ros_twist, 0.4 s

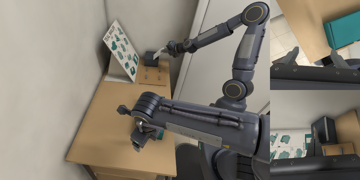R 497 -494 151, 74 -43 -51, -61 -13 -78, 0. L 437 213 173, 3 -16 -99, -27 -95 15, 90. Base. Camera 387 474 680, 23 -68 -70, -95 -33 0

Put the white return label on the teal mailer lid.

right_twist: {linear: {x: -0.004, y: 0.177, z: 0.044}, angular: {x: -0.05, y: 0.30, z: -0.03}}
right_gripper: {position: 0.000}
left_twist: {linear: {x: 0.000, y: 0.000, z: 0.000}, angular: {x: 0.00, y: 0.00, z: 0.00}}
left_gripper: {position: 0.090}
cmd_vel: {linear: {x: 0.000, y: 0.000}, angular: {z: 0.000}}
